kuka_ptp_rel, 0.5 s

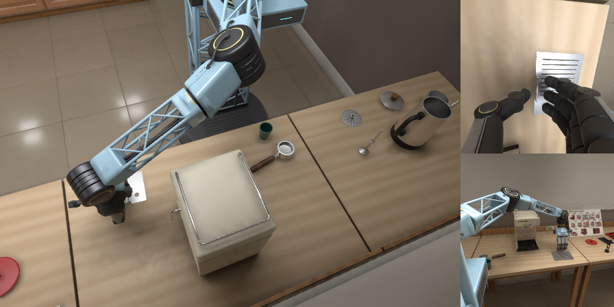R joints 20 83 -62 62 57 73 112, 601 -615 47, -21 1 -98, -97 7 21, 24, tips 0 -25 176, 30 22 178, 0 22 178, -30 22 178. Torso joints 566. Base. Camera 1026 -452 958, -45 23 -86, 35 93 6

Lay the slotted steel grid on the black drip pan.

PTP_REL {A1 0.22, A2 0.90, A3 0.81, A4 0.17, A5 0.27, A6 -1.28, A7 -0.14}
GRIP(13.2)
SET_thumb({thumb_x 0.0, thumb_y 4.2, thumb_z 0.5})
SET_index({index_x 0.0, index_y -5.5, index_z 0.5})
SET_middle({middle_x 0.0, middle_y -6.0, middle_z -0.2})
SET_ring({ring_x 0.0, ring_y -5.5, ring_z 0.5})
